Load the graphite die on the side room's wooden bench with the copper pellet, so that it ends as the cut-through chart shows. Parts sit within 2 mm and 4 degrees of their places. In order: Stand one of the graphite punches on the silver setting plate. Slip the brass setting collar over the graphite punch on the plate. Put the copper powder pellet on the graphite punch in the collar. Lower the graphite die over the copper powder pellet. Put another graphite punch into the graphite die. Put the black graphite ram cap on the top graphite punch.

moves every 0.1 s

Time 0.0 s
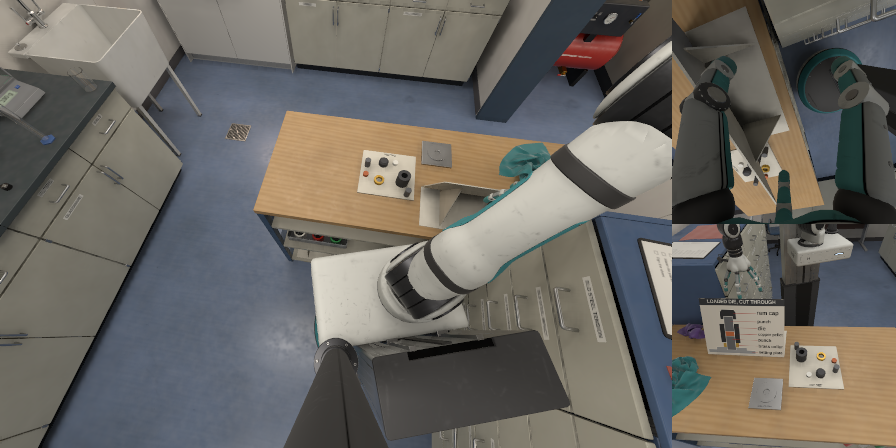C565 R638661333500600500401500486158t500410647i585472647m553573647r447573647l415472647e573531293

R499499500
R496493503500504500500
R491484508500511500500
R485478515500519500500
R479476522500525500500
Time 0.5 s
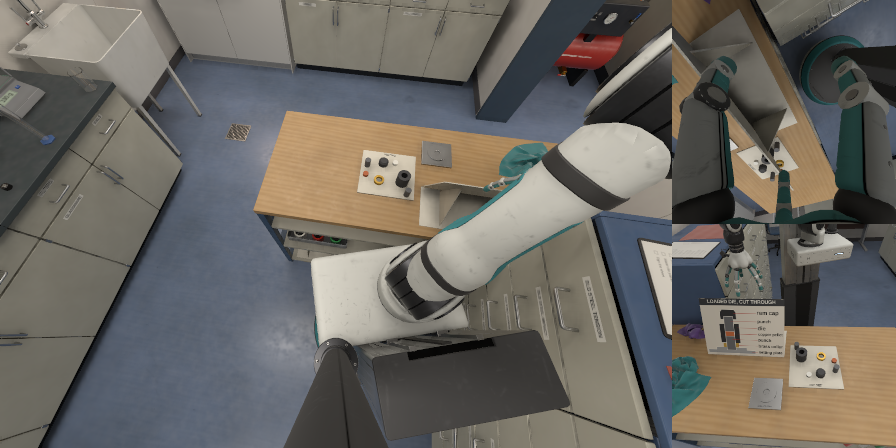C565 R635655337500600500400500501158t500410647i585472647m553573647r447573647l415472647e569529292

R479481523500531500500
R482487520500534500500
R485492518500536500500
R485494518501536500500
R484496520501536500500
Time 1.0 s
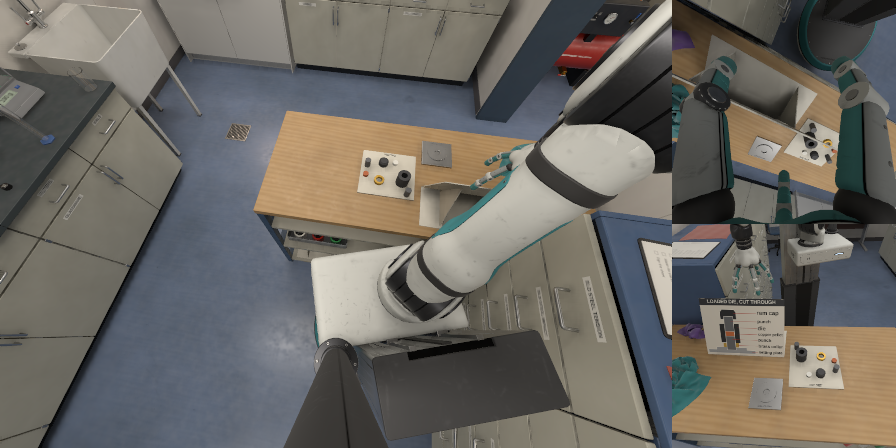C565 R625649349501600500423501564158t500410647i585472647m553573647r447573647l415472647e563528292

R483497522500536501500
R481499524500536501500
R479500526501536500500
R479501526501536500500
R479501525501536500500
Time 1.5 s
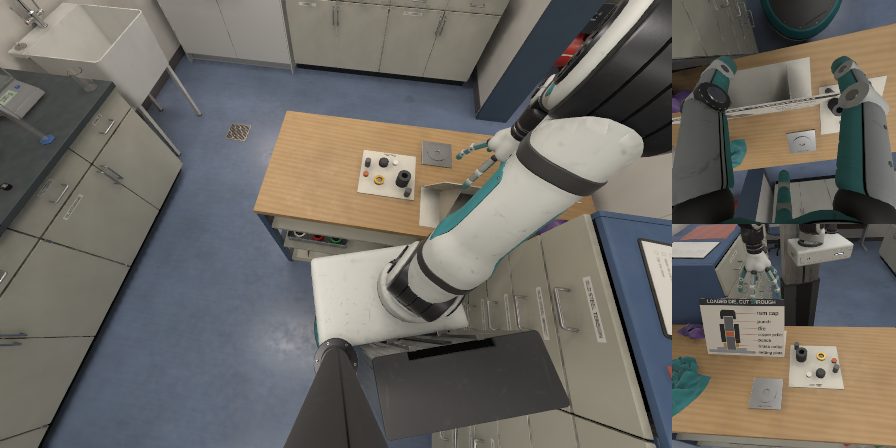C565 R614649362501600500480500598158t500410647i585472647m553573647r447573647l415472647e562528296

R481501522501536500500
R484502519501536499500
R485502518501536499500
R485502518501535499500
R484502518501535499500
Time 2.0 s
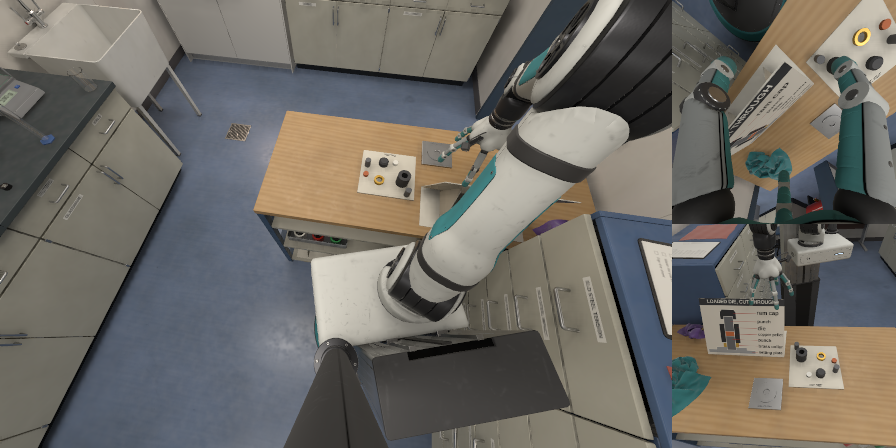C565 R606650373503600500544499590158t500410647i585472647m553573647r447573647l415472647e560530301

R484503519501536499500
R483504520501536499500
R483504520501536499500
R483504520501536499500
R483503520501535499500
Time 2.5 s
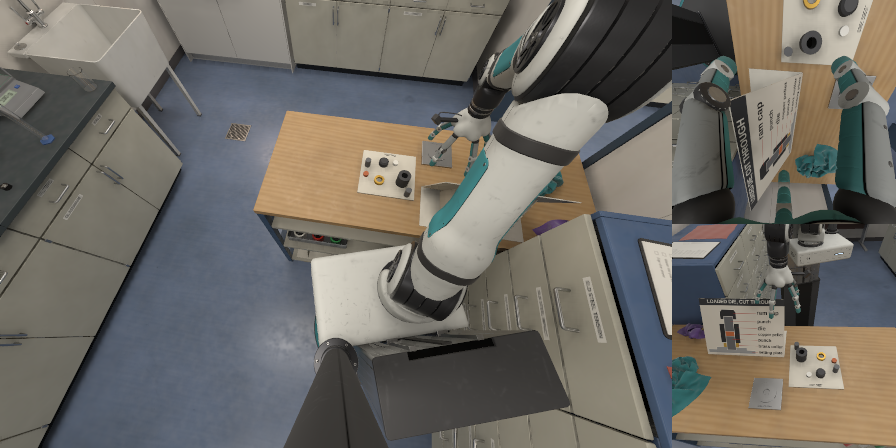C565 R597652384505600498590497543158t500410647i585472647m553573647r447573647l415472647e559532308

R485503517501529499500
R489502512501521499500
R494501507500513499500
hold
R500499499501501500500
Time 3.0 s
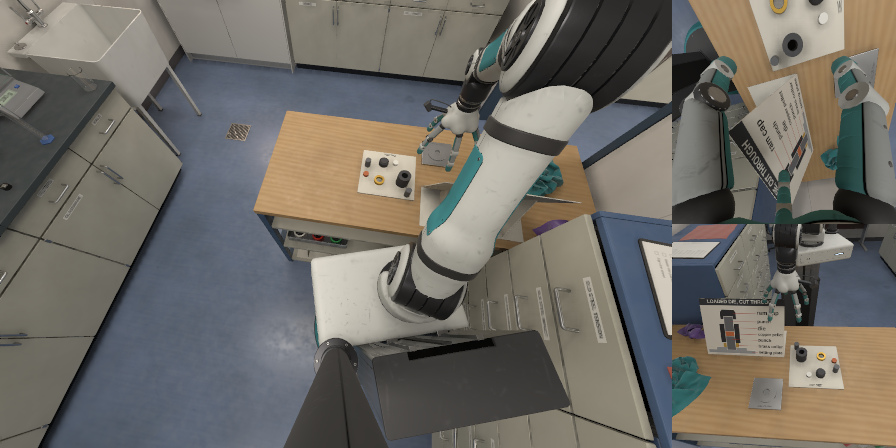C565 R593653389506600497598495517158t500410647i585472647m553573647r447573647l415472647e559534312

hold
R500499499
hold
hold
hold
R500499498
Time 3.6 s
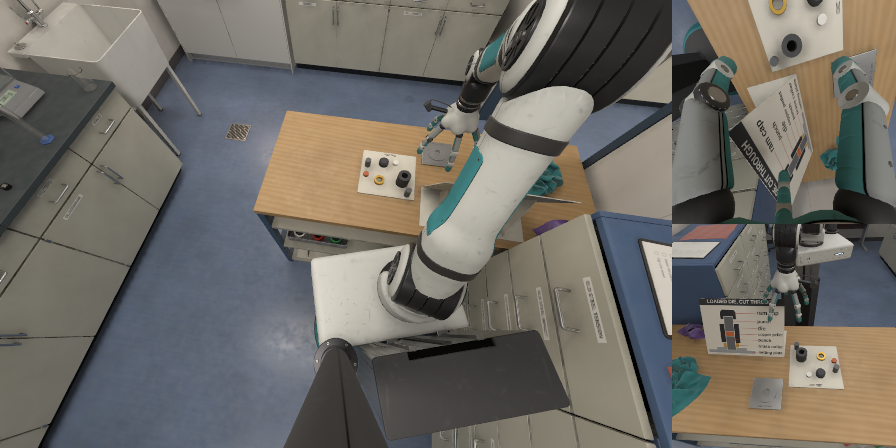C565 R593653389506600498598495517158t500410647i585472647m553573647r447573647l415472647e559534312

R500498497
hold
hold
hold
B501500500
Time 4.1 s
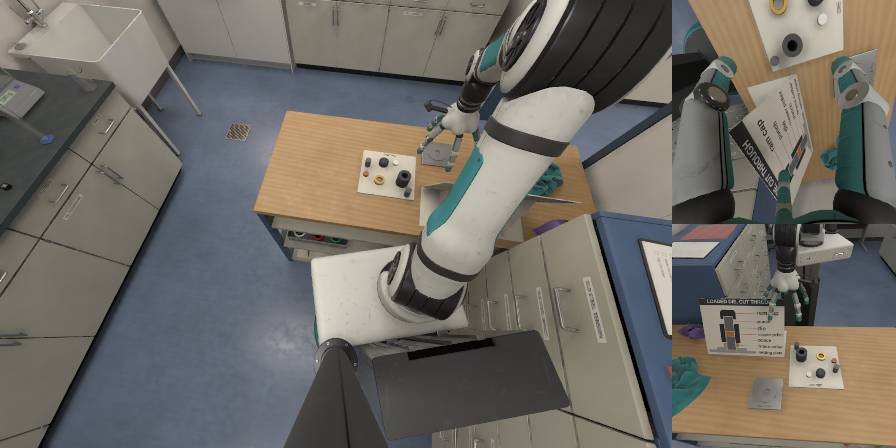C565 R593653389506600498598495517158t500410647i585472647m553573647r447573647l415472647e558534312

B508497500
B519494500
B526492500
B525492500
B516495500
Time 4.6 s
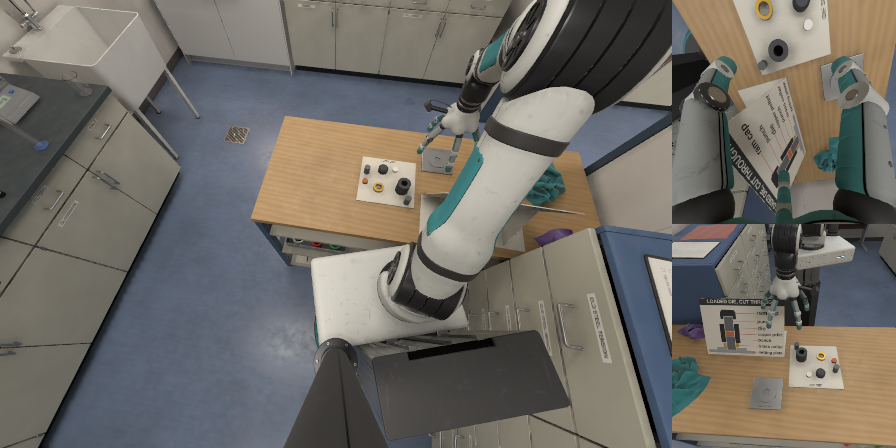C566 R593654389506600497598495517158t500410647i585472647m553573647r447573647l415472647e558534309

hold
hold
hold
hold
hold
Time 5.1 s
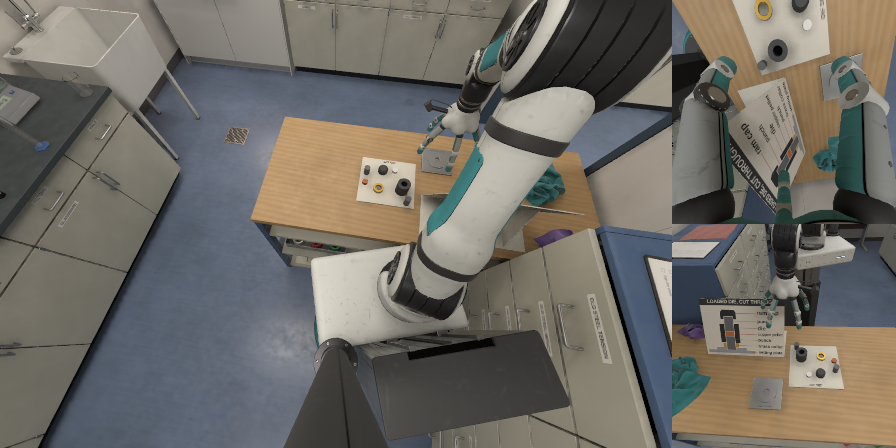C565 R593653389506600498598495517158t500410647i585472647m553573647r447573647l415472647e558533312

hold
hold
hold
R495503500500498500500t500502500i498501500m499498500r501498500l502501500
R490507504500495500500t500505500i495502500m497496500r503496500l505502500
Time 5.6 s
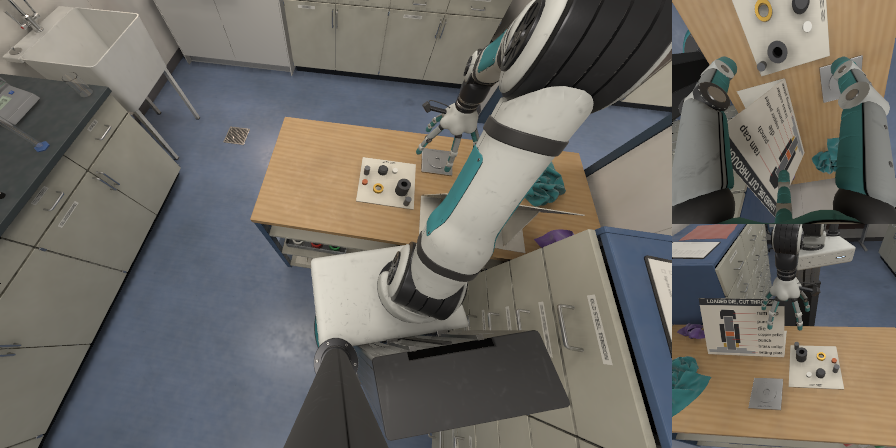C565 R591654390506600498598495519158t500411647i584473647m552571647r448571647l416473647e558534312

R484512507500492501500t500508500i492503500m495493500r505493500l508503500
R480514508500491501500t500510500i491503500m494492500r506492500l509503500
R478517509500490501500t500510500i490503500m494492500r506492500l510503500
R476518511500488501500t500507500i490503500m494492500r506492500l510503500
R475519511501488501500t500506500i490503500m494491500r506491500l510503500
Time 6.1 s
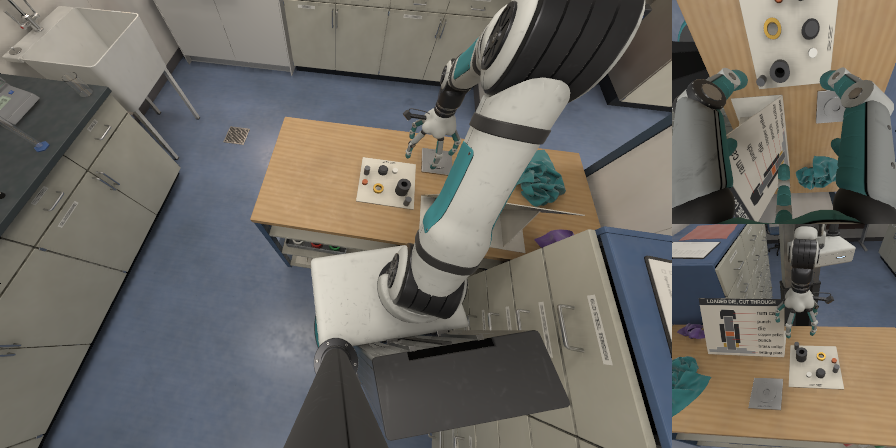C565 R580663395505600498593496537132t500425647i569478647m543559647r457559647l431478647e556537318

R475518511501488501500t500505500i490503500m494491500r506491500l510503500
R475518510500488501500t500506500i490503500m494491500r506491500l510503500
R475518511500488501500t500507500i490503500m493491500r507491500l510503500
R475519511501488501500t500508500i489503500m493491500r507491500l511503500
R475519511501488501500t500508500i489504500m493491500r507491500l511504500
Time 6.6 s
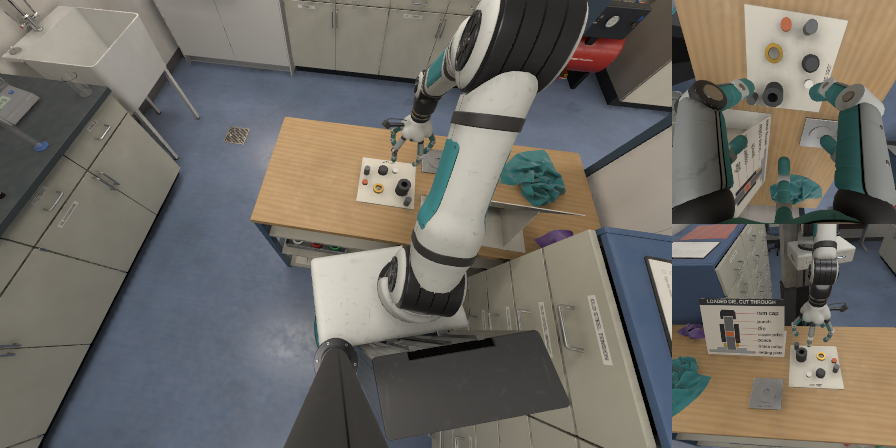C565 R566674401504600499582497557102t500436647i554482647m533546647r467546647l446482647e553542326

R476518511500488501500t500509500i489504500m493491500r507491500l511504500
R476518511500488501500t500509500i489504500m493491500r507491500l511504500
R475519511500488501500t500508500i489504500m493491500r507491500l511504500
R475519511501488502500t500509500i489504500m493490500r507490500l511504500
R476519511501488502500t500510500i489504500m493490500r507490500l511504500
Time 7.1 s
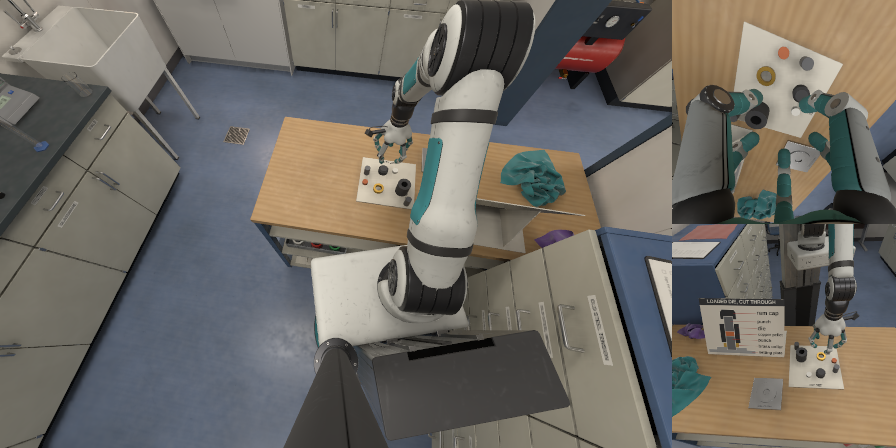C565 R553684408502600500568499574071t500449647i538488647m523532647r477532647l462488647e548549335

R477518510501488501500t500511500i489503500m493490500r507490500l511503500
R479518509500488501500t500511499i494502499m496495499r504495499l506502499
R481518509500488501500t500511499i494502499m496495499r504495499l506502499
R484519508500488501500t500511500i496501500l504501500
R485520506501489501500t500508500i499500500m500499500r500499500l501500500
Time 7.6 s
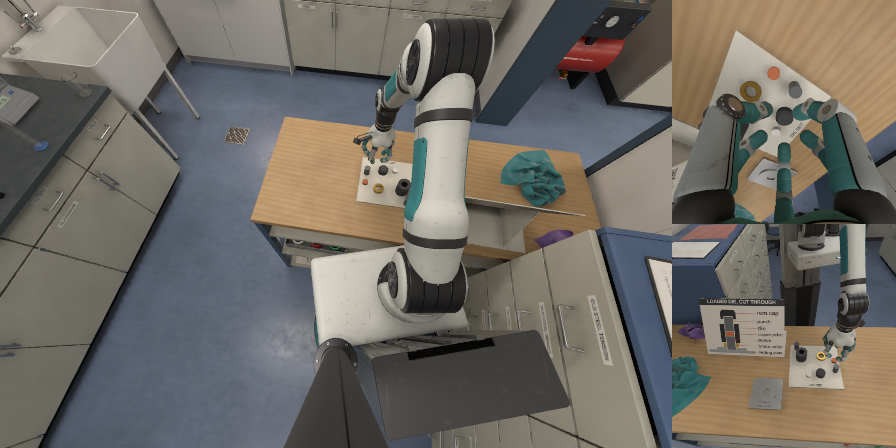C565 R543695413501600500550500587045t500467647i528491647m517524646r483524646l472491647e543557342

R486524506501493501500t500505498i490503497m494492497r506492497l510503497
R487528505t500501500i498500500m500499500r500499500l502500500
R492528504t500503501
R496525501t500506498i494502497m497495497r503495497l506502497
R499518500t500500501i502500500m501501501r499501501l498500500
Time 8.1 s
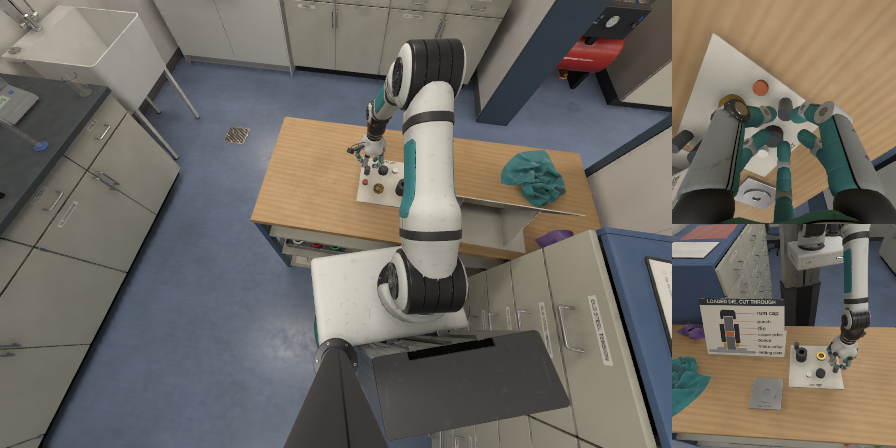C565 R538709415500600500546500589034t500473645i522493645m514519645r486519644l478493645e541567349

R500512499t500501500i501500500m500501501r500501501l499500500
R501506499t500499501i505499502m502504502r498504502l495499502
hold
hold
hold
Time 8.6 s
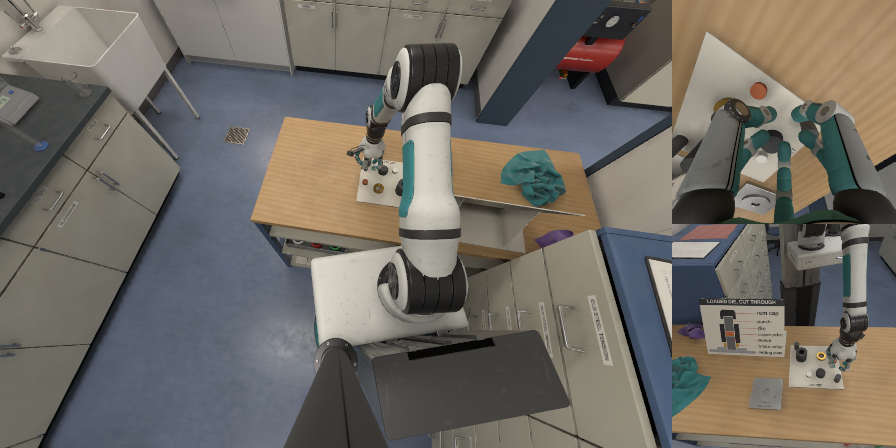C565 R538711416500600500546500589039t500472646i526492646m516522646r484522646l474492646e540569351

hold
hold
hold
R502497510
R504496521
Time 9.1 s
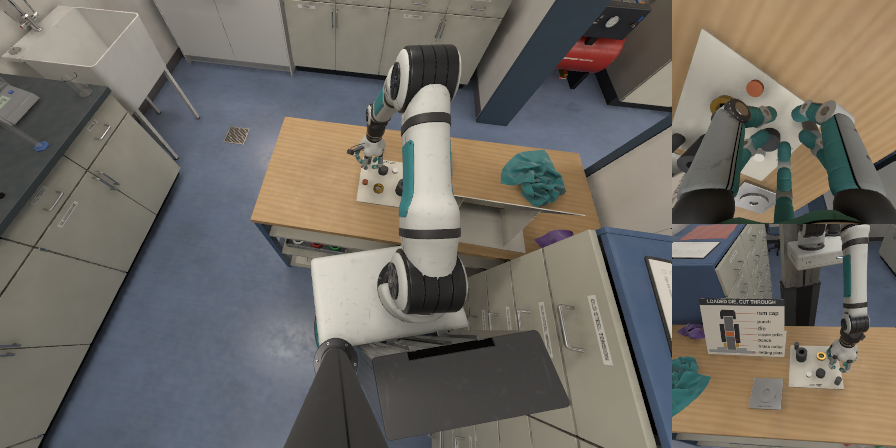C565 R538711419500600500546500589039t500472646i527492646m516523646r484523646l473492646e541570351

R505497524
R504498521
R502499512
R501499503
R501499499
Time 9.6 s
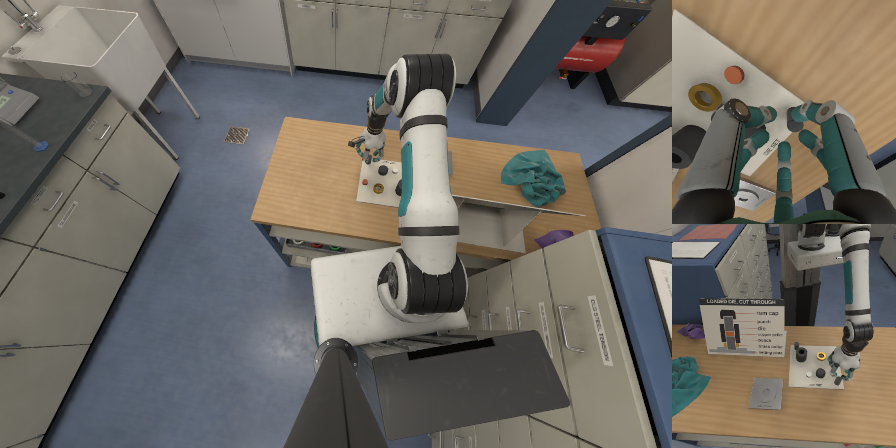C565 R539710426500600500546500589039t500472646i527492646m516523646r484523646l473492646e541575353

hold
hold
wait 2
R502502508
R504507516
R504513514
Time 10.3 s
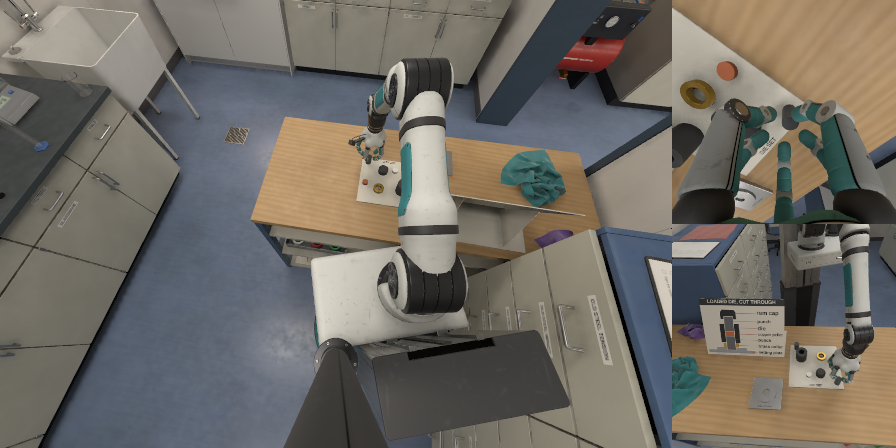C565 R540712430500600500546500589039t500472646i527492646m516523646r484523646l473492646e542579355

R502516507
R501516501
R501514499
R501508499
hold
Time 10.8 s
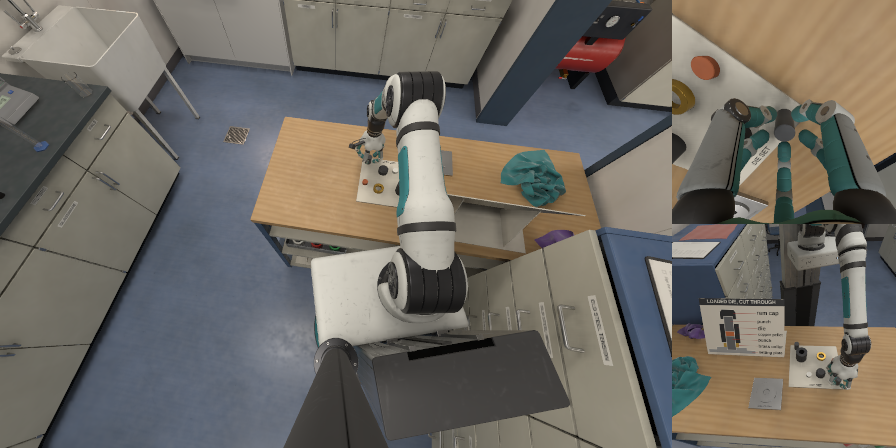C565 R540720431500600500546500589039t500472646i527492646m516523646r484523646l473492646e542586357

hold
Rt500501500i499500500m500499500r500499500l501500500
Rt500504500i496501500m498496500r502496500l504501500
hold
Rt500504500i496501500m497496500r503496500l504501500
Rt500504500i495501500m497496500r503496500l505501500
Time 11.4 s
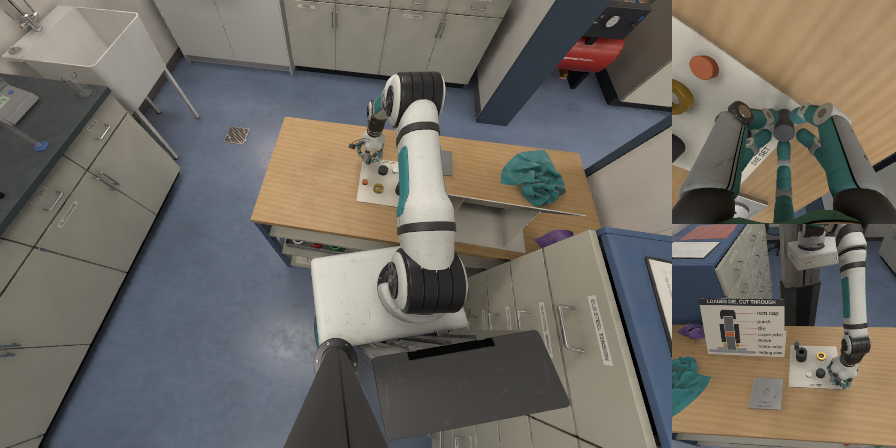C565 R540720431500600500546500589032t500476646i523493646m514519647r486519646l477493646e542586357

Rt500504500m497496500r503496500
Rt500504500i495501500m497496500r503496500l505501500
Rt500504500i495502500m497496500r503496500l505502500
Rt500499500i498501500m499500500r502498500l505502500
Rt500503499i496502498m497496498r503496498l504501498
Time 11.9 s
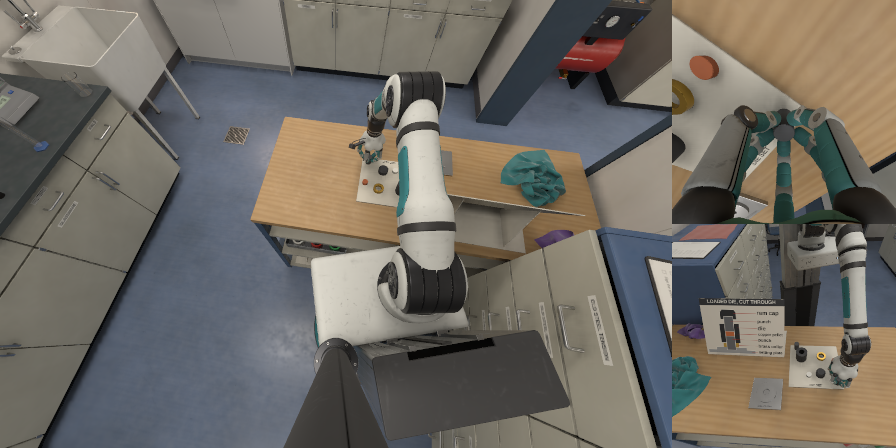C565 R540719431500600500546500589023t500480647i519494647m512516647r489515647l482494647e542586357

Rt500509495i488504493m492489493r508490493l511504493
Rt500514492i481506488m488483488r512484488l518506488
Rt500515492i479507487m487482487r513482487l520507488
Rr512483487l519506488
Rt500513493i480506488
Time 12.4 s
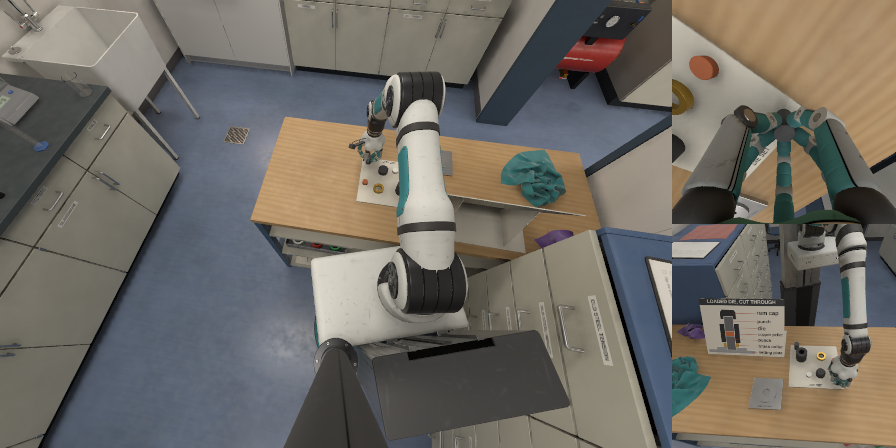C565 R540720431500600500546500589020t500482646i518495646m511515646r490514646l483494646e542586357

hold
Rr512484488
R502497499
R508490499
R517483499
R534484500
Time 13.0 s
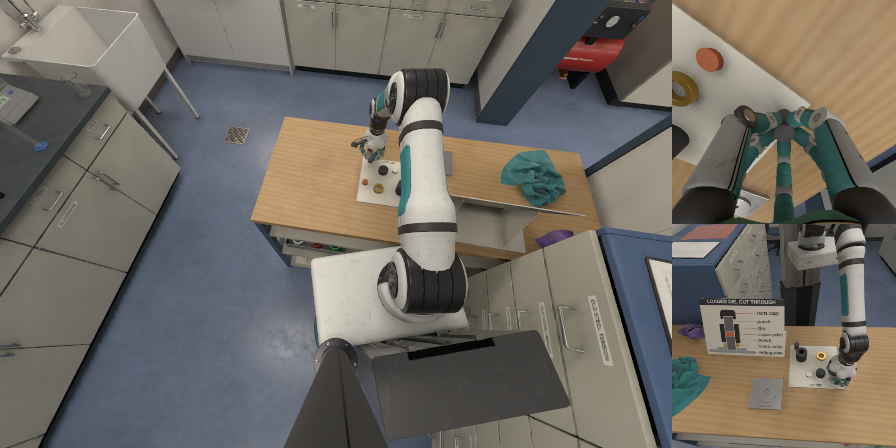C565 R544716431500600501546499589020t500482646i518494646m511514646r490514646l483494646e544583357

R549489500
R556495500
R556498500
R556499500
R556499500
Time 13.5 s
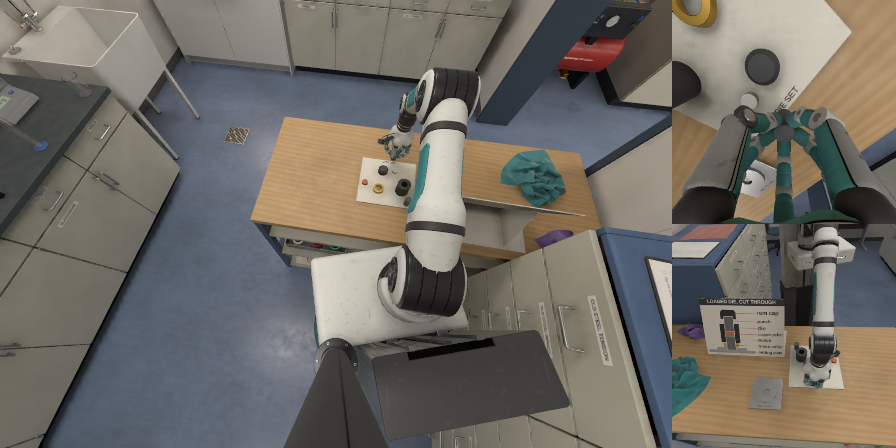C565 R571713432500600500546500589020t500482646i518494646m511514646r490514646l483494646e558584356

R556499500i479505487m488482487
R556499500
R556499500
R556499500
R555499500
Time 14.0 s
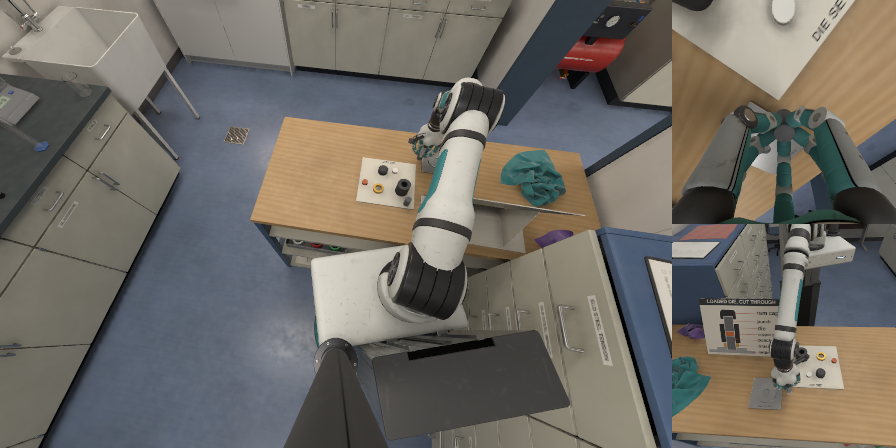C565 R601713433499600500546500589020t500482646i518494646m511514646r490514646l483494646e573592354

R551499500
R540499499
R528499499
R514499499
hold
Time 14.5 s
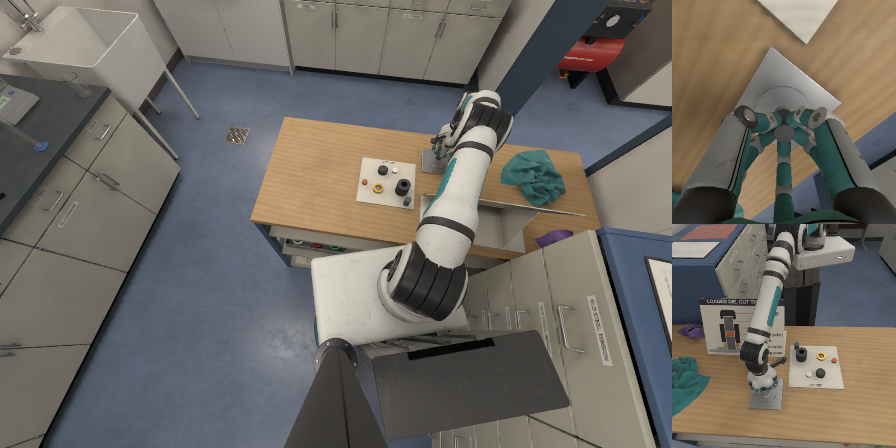C565 R620714433499600500546500589020t500482646i518494646m511514646r490514646l483494646e581601352

R499500499
R499501499
R499502499
R499502499
hold
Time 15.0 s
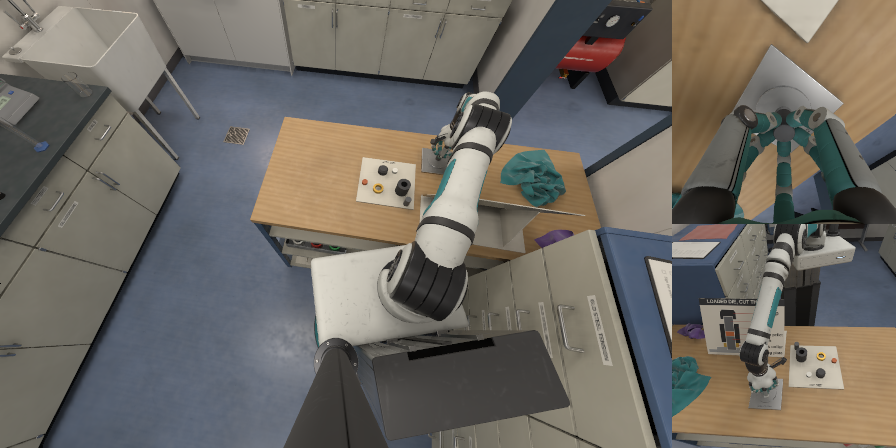C565 R620715433500600500546500589020t500482646i518494646m511514646r490514646l483494646e581602352

hold
R500499499
hold
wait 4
R498498499
hold
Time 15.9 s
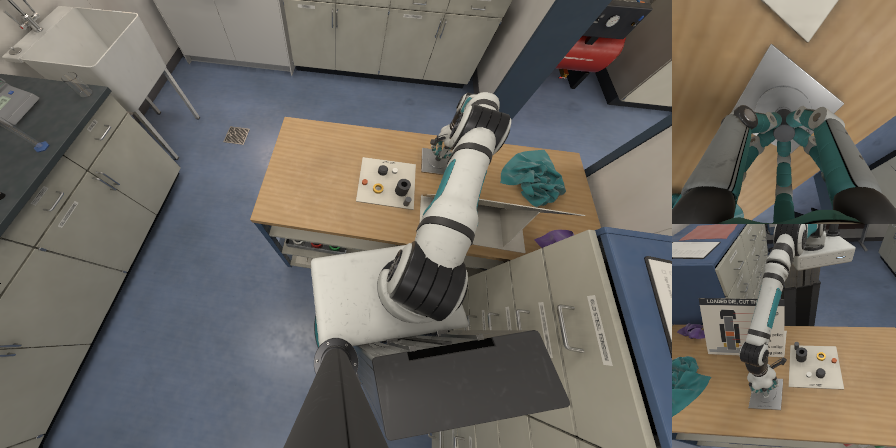C565 R620715433500600500546500589020t500482646i518494646m511514646r490514646l483494646e581602352

hold
hold
R501502499
R501505499
R501505499
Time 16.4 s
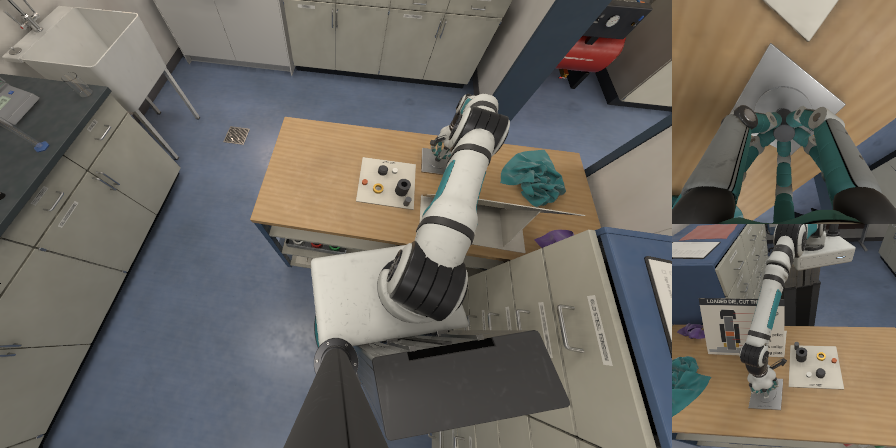C565 R620717433500600500546500589020t500482646i518494646m511514646r490514646l483494646e582604352

R500504499501500500500
R499505499
R499505499
R499504499
hold
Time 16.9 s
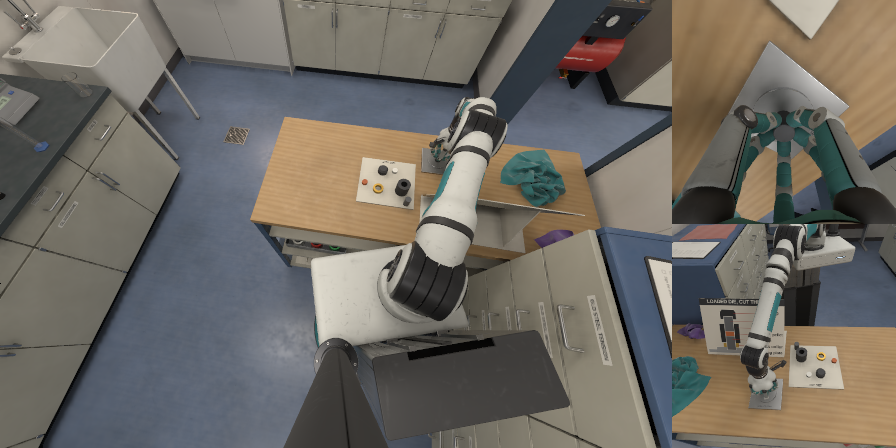C565 R620719433500600501546499589020t500482646i518494646m511514646r490514646l483494646e582606352

hold
Rt500507496i489502494m494490494r506492495l510503495
Rt500499500i499500500m500499500r500499500l501500500
Ri501500500m500501500r500501500l499500500
Rm500501500r500501500
Rt500500499i500500499m500501499r500501499l500500499
Rt500499499i501500499m501500499l499500499
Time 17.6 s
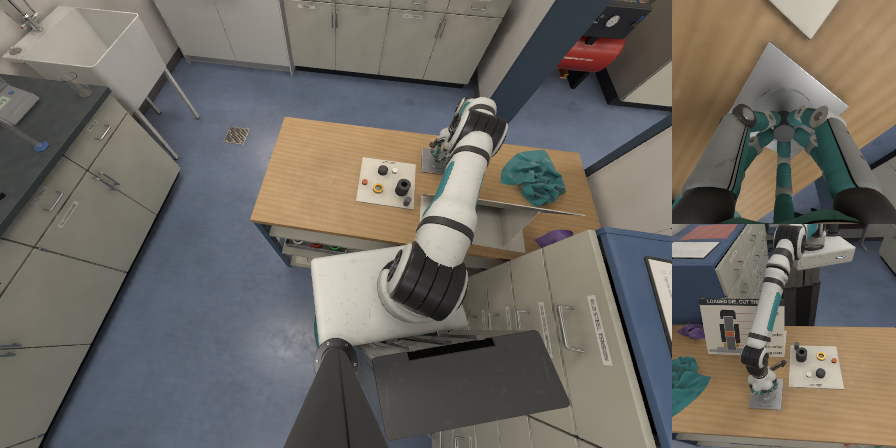C565 R620719433500600501546499589024t500480646i519494647m511516647r489516647l481494646e582606352

Rt500495500i505498500m503504500r497504500l495498500
Rt500492501i507497500m505507500r495507500l492498500
Rt500494500i505498500m504505500l494498500
Rt500498500i503499500m502503500r498503500l497499500
hold
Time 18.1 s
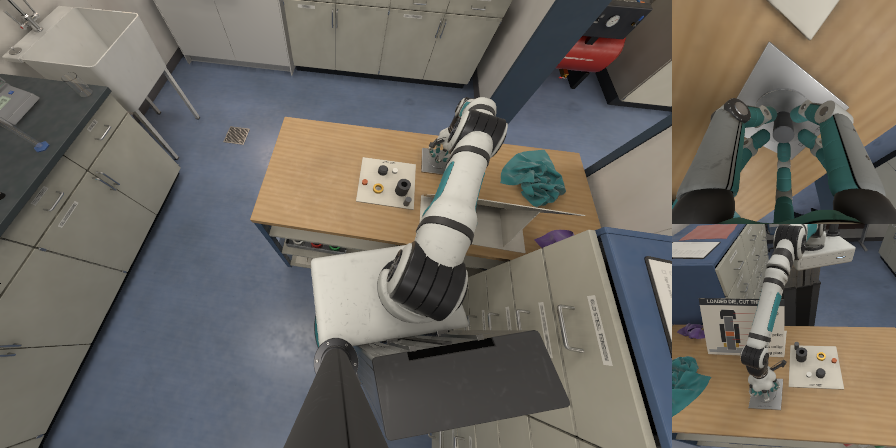C565 R620719433500600501546499589038t500473646i526491646m516522646r484522646l475492646e582606352

Rl500500501
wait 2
R498487498
R495476497
R485469492
R472471483t500497501i502500501m502502501r498502501l497499500
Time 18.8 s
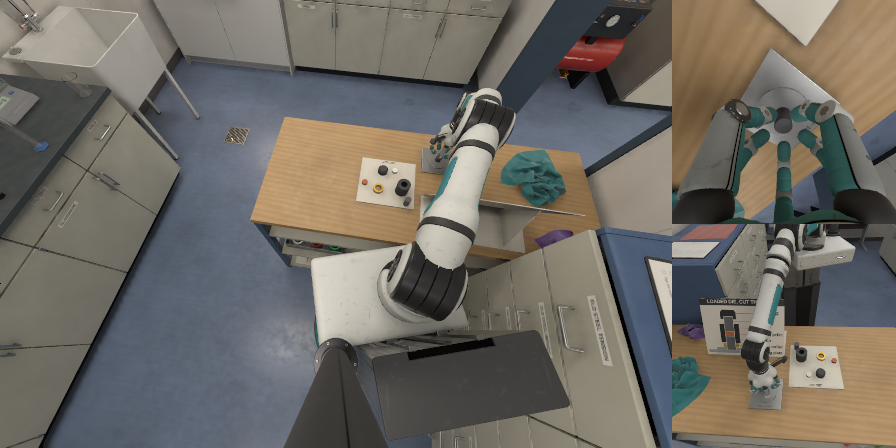C566 R618712431500600501546499589038t500473646i526491646m516522646r484522646l474492647e580596352

R462477478t500494501i506498501m504505501r496505501l494498500
R456487476t500491500i509497500m506508500r494508500l491497499
R454495475t500492500i509497500m505507500r495507500l492497500
R454498474l494498500
R455499474i503499500
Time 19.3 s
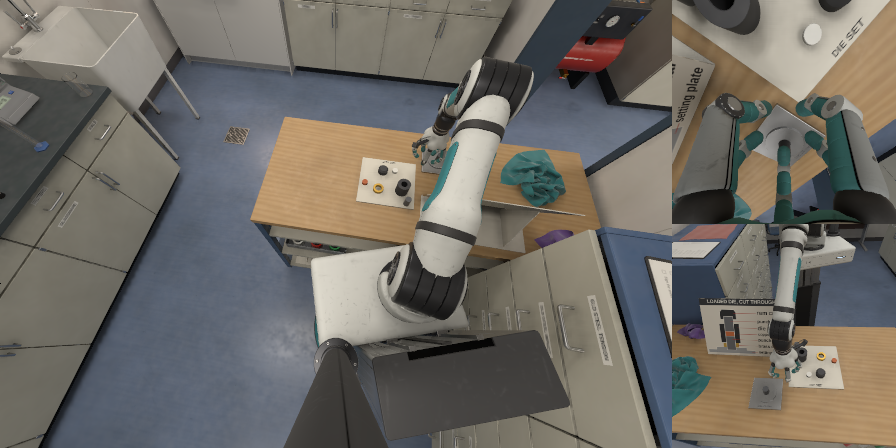C565 R596706420500600502546498589057t500463647i535488647m522530647r478529647l465488647e570573348

R455499474499500501500t500499500
R454499475
R454499475
R455499474
R455500474
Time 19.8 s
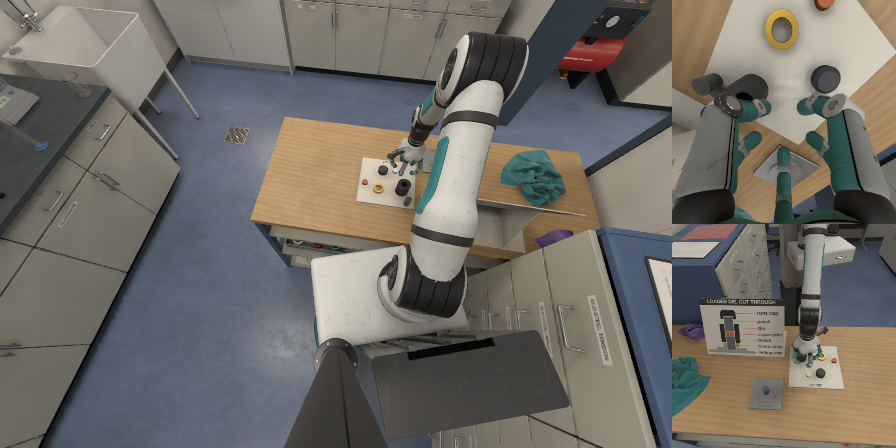C565 R574706408500600501546499589059t500462647i536488647m522530647r478530647l464488647e559562345

R455503475
R457508476499500500500
R463518478
R471526483
R484527490
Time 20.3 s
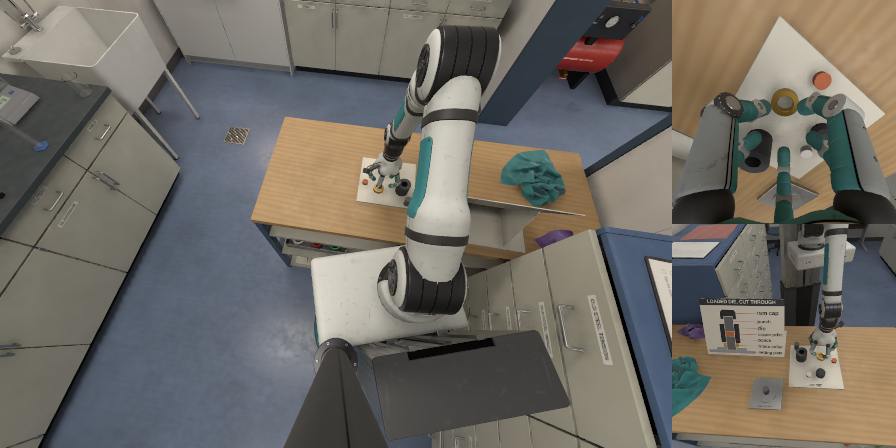C565 R551713395500600500546500589059t500462647i536488647m522530647r478530647l464488647e548561346

R495522496
R500512499
hold
hold
hold
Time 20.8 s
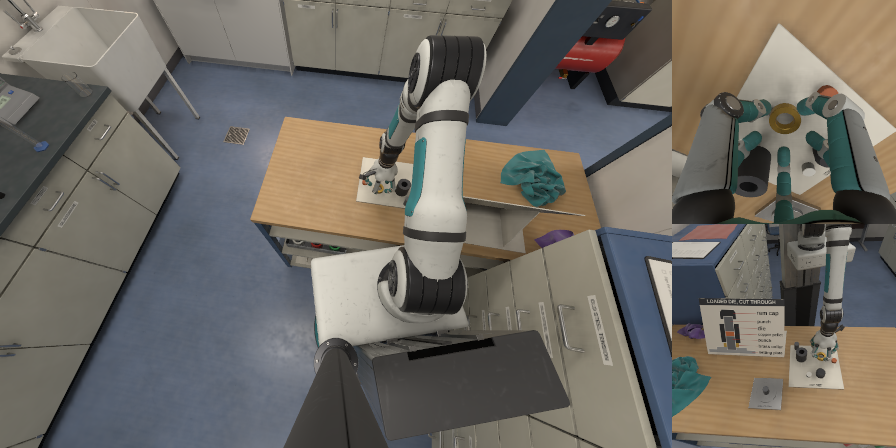C565 R549719394500600500546500589059t500462647i536488647m522530647r478530647l464488647e547565348

hold
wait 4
R502500499
hold
hold
hold
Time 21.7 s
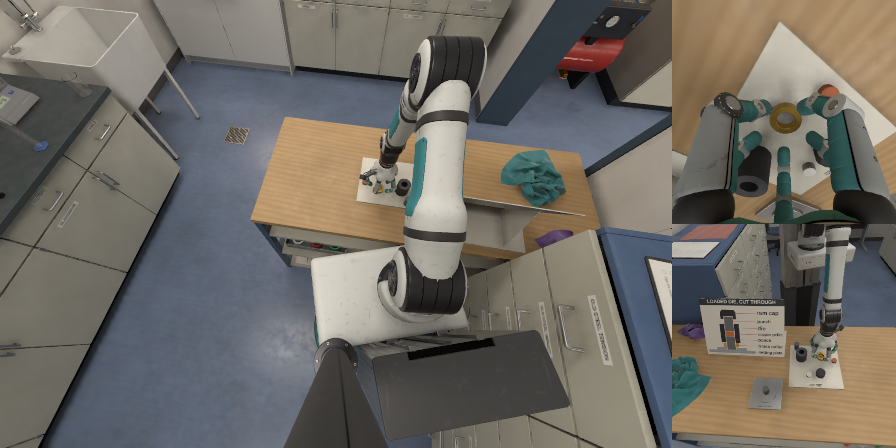C565 R549719394500600500546500589059t500462647i536488647m522530647r478530647l464488647e547565348

R501506500
R501513501
R501515501
R501513500
R501507499
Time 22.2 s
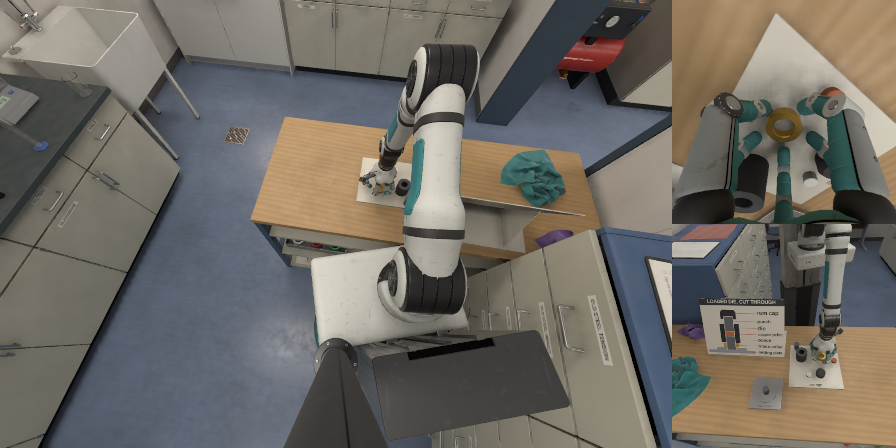C565 R550725395500600500546500589059t500462647i536488647m522530647r478530647l464488647e548570351

hold
R500499499
Rt500502500i498501500m499498500r501498500l502501500
Rt500505500i495502500m497496500r503496500l505502500
Rt500505500m497496500
Rt500505500i495502500m496496500r503496500l505502500
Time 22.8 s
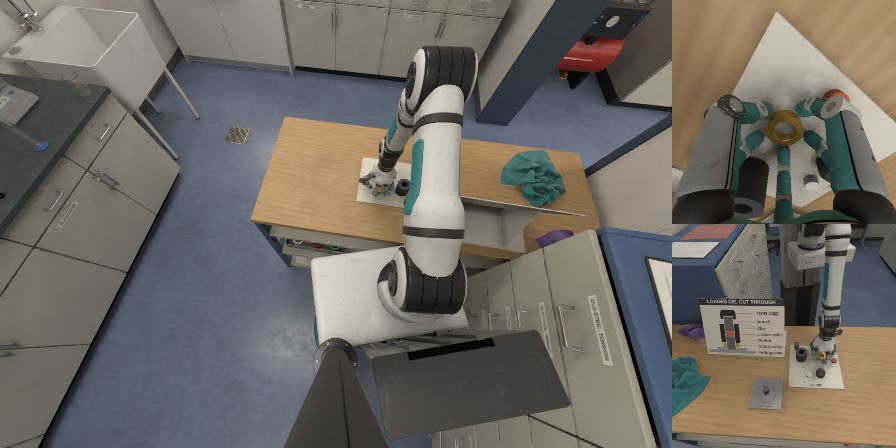C565 R549726395500600500546500589053t500465647i534489647m521528647r479528647l466489647e548571351

Rt500505500i495501500m496495500r503496500l505502500
Rt500505500i495501500m497495500r503496500l505502500
Rt500505500i495501500m497495500r503496500l505502500
Rt500500499i499500500m500499500r503496500l505501500
Rt500502499i498501499m498497498r501499499l502500499
Rt500508497i490503496m493490495r506492496l509503496
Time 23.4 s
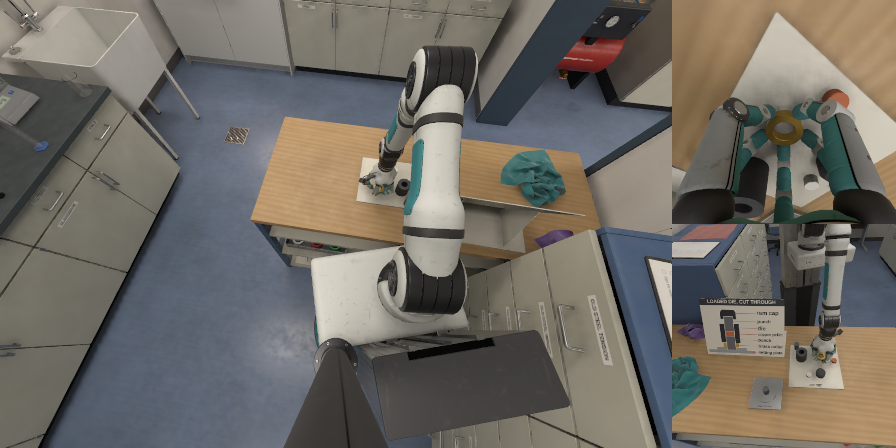C565 R549726395500600500546500589043t500470647i529491647m517524648r483523647l473491647e548571351

Rt500514495i482506492m488484491r510486492l516505492
Rt500517492i478507488m486480488r513482489l521507489
Ri479507489
Rt500514494i482505491m489483490r512486491l517506491
Rt500512495i484504493m490485492r511488493l514505493
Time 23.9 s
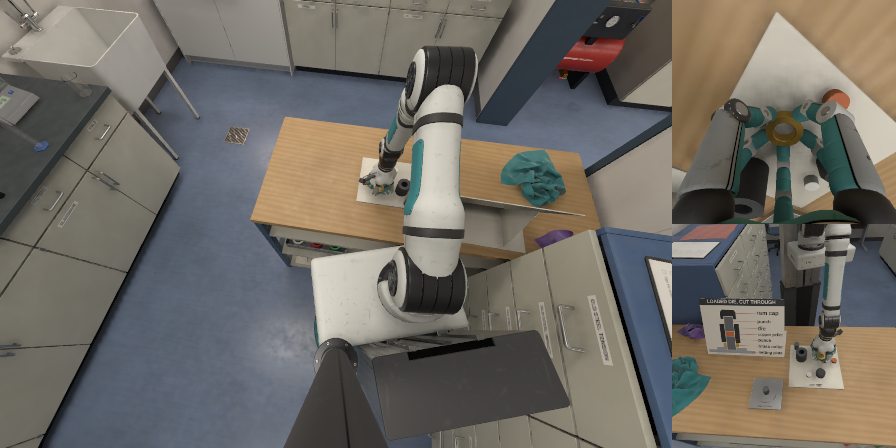C565 R549726395500600500546500589039t500472646i527492646m516523647r483521646l475492646e548571351

Rt500513494i482504491m489483490r512486491l516506491
Rt500515493i480505490m487481489r513484490l518506490
R501497499i479505489r514483489l519507490
R501486499m486481488r514484489
R503473501
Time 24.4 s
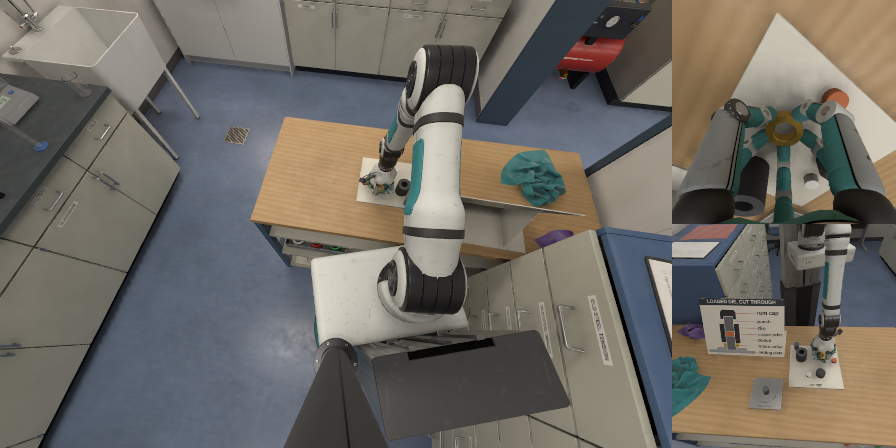C565 R550724395500600500546500589039t500472646i527492646m516523647r484522646l475492646e548569350

R513463506
R524461512
R537470518
R545483523
R549493525
